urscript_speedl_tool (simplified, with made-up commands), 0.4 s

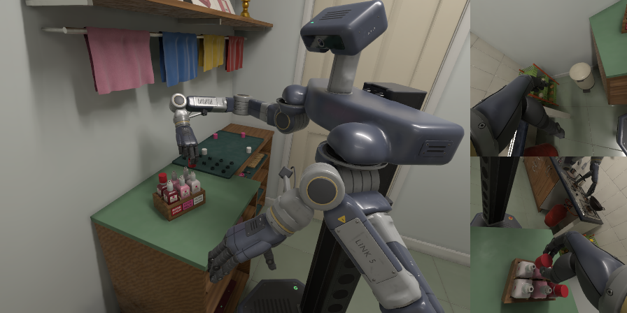R -161 453 857, 0 100 0, 43 0 -90, 24, tips 15 26 124, 24 65 126, 6 64 125, -10 43 56, -22 42 51. L 34 414 328, 0 100 0, 100 0 5, 96, tips 15 12 123, 21 -106 124, 4 -106 125, -13 -107 122, -28 -104 102. Base. Camera 678, 2 45 89, 100 -4 0

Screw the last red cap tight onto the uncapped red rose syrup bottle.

right: speedl(in_tool([-0.185, 0.050, -0.012, 0.01, 0.01, -1.04]), a=5)
right: rq_move(231)
right: set_thumb([0.000, 0.003, -0.001])
right: set_index([0.000, 0.000, 0.000])
right: set_middle([0.000, 0.000, 0.000])
right: set_ring([0.000, 0.000, 0.000])
right: set_little([0.000, 0.000, 0.000])
left: speedl(in_tool([-0.001, 0.000, 0.000, 0.00, 0.00, 0.00]), a=5)
left: rq_move(0)
left: set_thumb([0.000, 0.000, 0.000])
left: set_index([0.000, 0.000, 0.000])
left: set_middle([0.000, 0.000, 0.000])
left: set_ring([0.000, 0.000, 0.000])
left: set_little([0.000, 0.000, 0.000])
set_base([0.000, 0.000, 0.000])
